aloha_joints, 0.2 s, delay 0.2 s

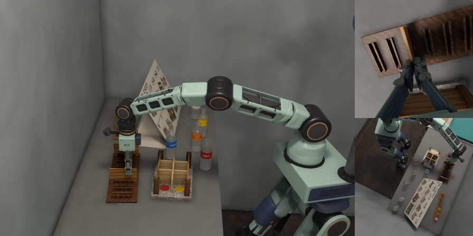R joints 8 66 -24 52 23 66 -18, 665 -207 76, -1 0 -100, -18 -98 0, 5. Torso joints 380. Base. Camera 805 1112 1110, -21 -83 -51, -97 22 4
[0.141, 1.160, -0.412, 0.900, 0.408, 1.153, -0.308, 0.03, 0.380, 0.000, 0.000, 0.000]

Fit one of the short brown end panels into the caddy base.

[0.115, 1.056, -0.423, 0.984, 0.392, 1.174, -0.302, 0.00, 0.380, 0.000, 0.000, 0.000]
